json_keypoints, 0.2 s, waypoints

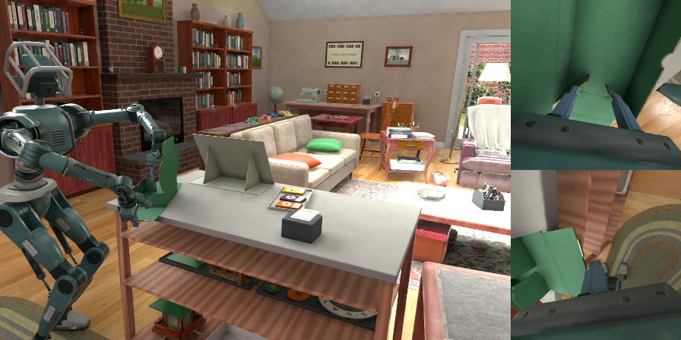R 521 -264 -5, 1 44 -90, 1 -90 -44, 0. L 521 99 79, 1 0 -100, -100 -2 -1, 61. Base. Camera 1056 -1677 608, -4 97 -26, 100 4 2
{"right": {"points": [519.7, -317.7, 102.9, 520.8, -255.4, -0.1, 521.1, -273.3, -9.0]}, "left": {"points": [520.0, 98.6, 199.5, 480.7, 98.3, 79.0, 561.8, 99.8, 79.9]}, "base": [0.0, 0.0, 0.000]}

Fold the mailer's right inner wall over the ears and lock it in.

{"right": {"points": [520.9, -316.3, 102.8, 521.9, -254.1, -0.3, 522.1, -272.0, -9.2]}, "left": {"points": [520.9, 101.5, 183.7, 478.4, 102.4, 64.2, 560.9, 103.6, 63.4]}, "base": [-0.2, 0.1, 0.000]}
